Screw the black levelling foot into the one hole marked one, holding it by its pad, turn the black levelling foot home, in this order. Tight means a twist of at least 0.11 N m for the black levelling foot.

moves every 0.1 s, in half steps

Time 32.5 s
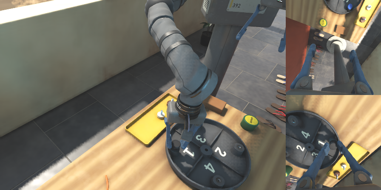C542 R540639340500600500400500501028e522560421 L611580407500600500414500551124e694514413

hold
R500500500500498500511
R500500502500492500500
R500500502500476500500
R500500500500452500500
R500500500500418500500
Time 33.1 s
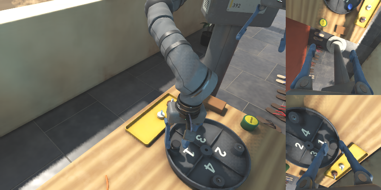C542 R540639340500600500400500490039e522560421 L611580407500600500414500551124e694514413

R500500500500388500500
R500500500500366500500
R500500500500358500500
R500500500500356500500
R500500500500356500500
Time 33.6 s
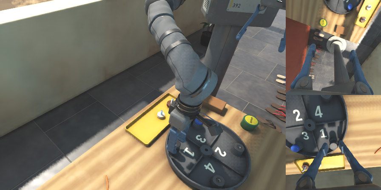C542 R540639340500600500444500417039e522558420 L611580407500600500414500551124e694514413

R500500500500356500500
R500500498500356500500
R500500500500356500500
R500500500500356500500
R500500500500354500500
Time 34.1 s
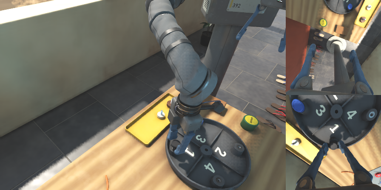C542 R540639340500600500541500409039e522556420 L611580407500600500414500551124e694514413

R500500500500354500500
R500500500500356500500
R500500500500356500500
R500500500500356500500
R500500500500356500500
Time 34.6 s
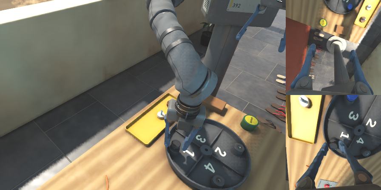C542 R540639340500600500599500487039e523554420 L611580407500600500414500551124e694514413

R500500500500356500500
R500500500500356500500
R500500500500354500500
R500500500500354500500
R500500500500356500500
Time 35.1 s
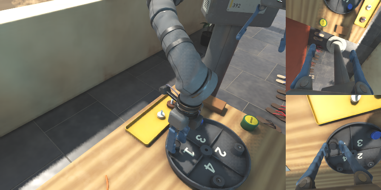C542 R540639340500600500563500577039e523552419 L611580407500600500414500551124e694514413

R500500500502356500500
R500500500502356500500
R500500500502356500500
R500500500500356498500
R498500500500356498500
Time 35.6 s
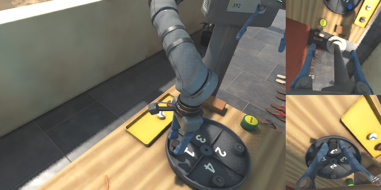C542 R540639340500600500468500595039e524551419 L611580407500600500414500551124e694514413

R500500500500354498500
R500498500500362500500
R500500500500400500500
R500500500500444500500
hold
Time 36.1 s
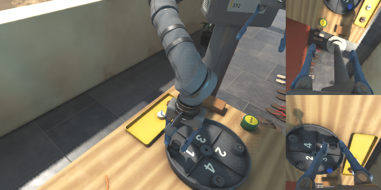C542 R540639340500600500409500541039e524550419 L611580407500600500414500551124e694514413

hold
hold
hold
R500500500500508500483
R500500500500522500500
R500500500500560500500
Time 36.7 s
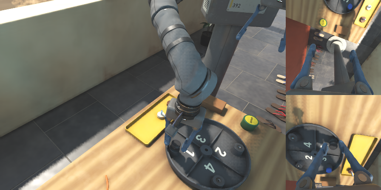C542 R540639340500600500409500542039e524550419 L611580407500600500414500551124e694514413

R500500500500600500500
R500500500500630502500
R500500500500644502500
R500500500500648502500
R500500500500648500500
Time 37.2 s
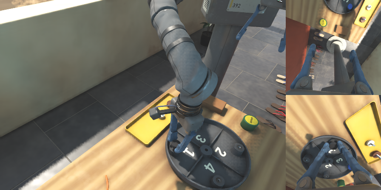C542 R540639340500600500470500595028e523551419 L611580407500600500414500551124e694514413

R500500500500648500500
R500500500500648500500
R500500500500648500500
R500500500500648500500
R500500500500648500500
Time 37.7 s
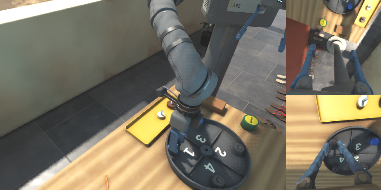C542 R540639340500600500567500574028e523553419 L611580407500600500414500551124e694514413

R500500500500648500500
R500500500500648500500
R500500500500648500500
R500500500500650500500
R500500500500650500500
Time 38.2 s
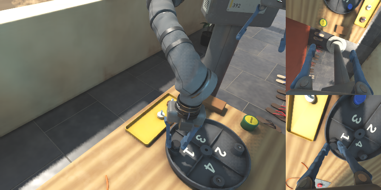C542 R540639340500600500595500470028e523554420 L611580407500600500414500551124e694514413

R500500500500648500500
R500500500500648500500
R500500500500648500500
R500500500500648500500
R500500500500648500500
